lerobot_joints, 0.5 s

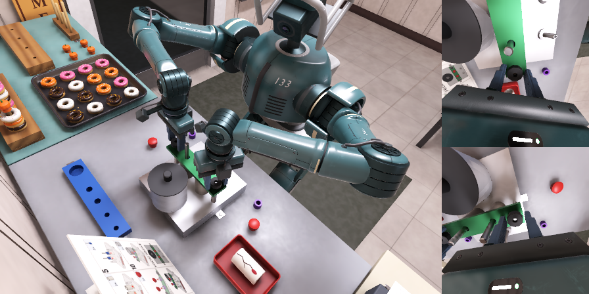R joints 110 22 -94 98 -71 91 -102, 421 -39 136, 0 0 -100, -4 -100 0, 38. L joints 122 37 -109 107 -65 84 135, 417 136 135, 0 0 -100, -94 35 0, 38. Torso joints 259. Base. Camera 716 426 771, -46 -45 -76, -76 64 8
{"right_j1.pos": 110.0, "right_j2.pos": 21.7, "right_j3.pos": -94.0, "right_j4.pos": 98.0, "right_j5.pos": -71.4, "right_j6.pos": 90.9, "right_j7.pos": -102.1, "right_grip.pos": 35, "left_j1.pos": 121.9, "left_j2.pos": 36.7, "left_j3.pos": -108.9, "left_j4.pos": 107.1, "left_j5.pos": -65.3, "left_j6.pos": 84.2, "left_j7.pos": 134.5, "left_grip.pos": 35, "t1.pos": 258.8, "forward.pos": 0.0, "left.pos": 0.0, "turn_left.pos": 0.0}

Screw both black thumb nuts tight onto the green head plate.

{"right_j1.pos": 108.9, "right_j2.pos": 21.9, "right_j3.pos": -92.7, "right_j4.pos": 98.2, "right_j5.pos": -72.3, "right_j6.pos": 91.8, "right_j7.pos": -119.5, "right_grip.pos": 19, "left_j1.pos": 124.3, "left_j2.pos": 36.1, "left_j3.pos": -111.6, "left_j4.pos": 107.1, "left_j5.pos": -63.8, "left_j6.pos": 82.6, "left_j7.pos": 151.6, "left_grip.pos": 19, "t1.pos": 258.5, "forward.pos": -0.2, "left.pos": -0.1, "turn_left.pos": 0.0}
